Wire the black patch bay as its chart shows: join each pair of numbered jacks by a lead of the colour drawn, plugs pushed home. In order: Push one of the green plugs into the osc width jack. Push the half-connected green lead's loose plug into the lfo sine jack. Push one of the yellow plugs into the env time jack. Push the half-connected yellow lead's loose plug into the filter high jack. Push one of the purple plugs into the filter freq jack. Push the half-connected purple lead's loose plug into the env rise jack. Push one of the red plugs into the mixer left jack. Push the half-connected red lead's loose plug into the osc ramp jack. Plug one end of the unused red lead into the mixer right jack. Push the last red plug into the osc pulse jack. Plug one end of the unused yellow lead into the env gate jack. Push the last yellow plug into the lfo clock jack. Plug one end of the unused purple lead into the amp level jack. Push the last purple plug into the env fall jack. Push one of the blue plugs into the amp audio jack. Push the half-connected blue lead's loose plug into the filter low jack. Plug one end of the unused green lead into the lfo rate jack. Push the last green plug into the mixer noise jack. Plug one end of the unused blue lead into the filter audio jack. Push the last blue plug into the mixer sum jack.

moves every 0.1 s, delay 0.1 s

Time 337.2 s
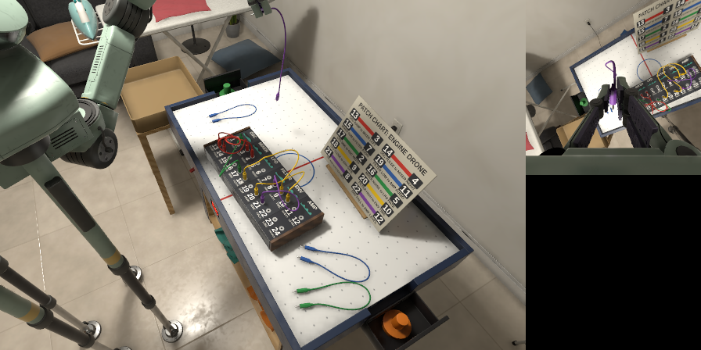C551 R501595466537591521504521402010e411599464

R501499498500500500497 B470453500
R500500500 B469452500
R501500500500500500497 B469453500
R499500501500500500497 B469452500
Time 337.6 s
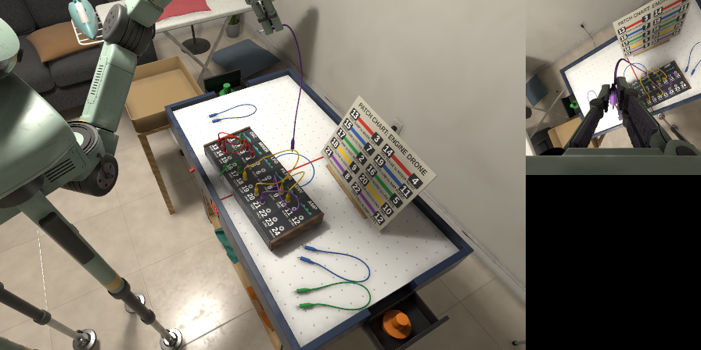C551 R508595444537591521504521402010e418599442

R500500499500500500497 B470452500
R501500499500500500497 B470453499
R500500501500500500497 B470454499
R499499501500500500497 B470454500
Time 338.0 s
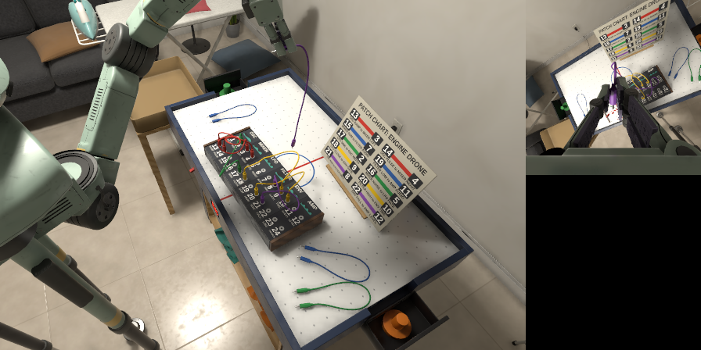C551 R515595421537591520504521402010e425599419

B470454500
R501501500500500500497 B471455500
B472456500
R500500500 B473458500
